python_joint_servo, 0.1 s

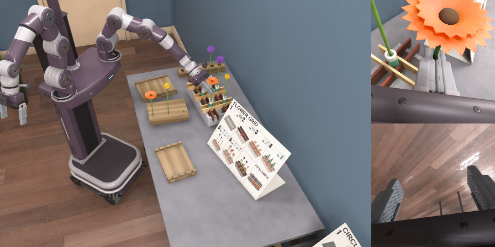R joints 82 -19 17 120 0 41 0, 103 -498 395, 5 -35 -94, 99 14 0, 94. L joints 18 29 64 43 -67 -29 -132, 674 286 206, 85 -19 -50, -22 -98 1, 5. Torso joints 709. Base. Camera 1264 -1018 1442, -35 60 -72, 87 50 0
right.servo_j([1.435, -0.323, 0.292, 2.101, -0.001, 0.712, -0.002])
right.gripper.move(0.094)
left.servo_j([0.319, 0.510, 1.114, 0.749, -1.167, -0.509, -2.309])
left.gripper.move(0.005)
torso.move(0.709)
base.move(0.000, 0.000, 0.000)

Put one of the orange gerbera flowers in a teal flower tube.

right.servo_j([1.435, -0.323, 0.292, 2.101, -0.001, 0.711, -0.002])
left.servo_j([0.318, 0.588, 1.146, 0.672, -1.108, -0.524, -2.378])
left.gripper.move(0.006)
